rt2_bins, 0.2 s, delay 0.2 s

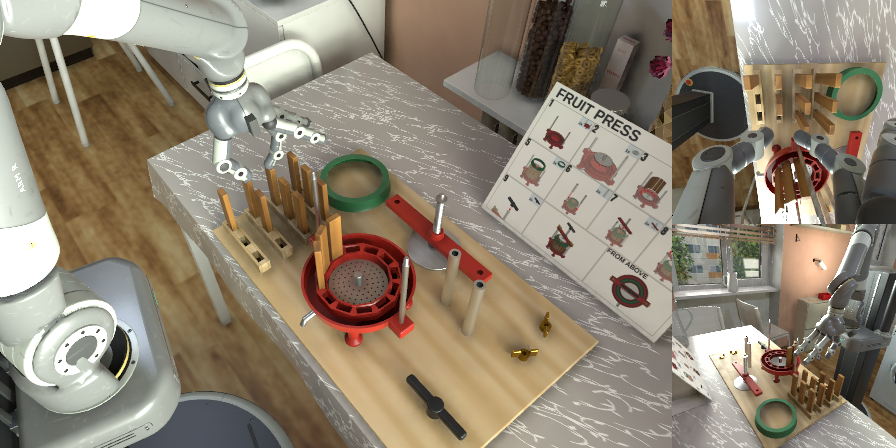R 409 257 227, 8 1 -100, 99 14 8, 26, tips 0 -26 176, 30 125 157, 0 23 178, -30 125 157. Camera 265 -472 899, 24 60 -76, 90 -42 -5

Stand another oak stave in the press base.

0 127 129 117 128 128 130 212 128 128 128 128 128 128 128 128 128 128 128 128
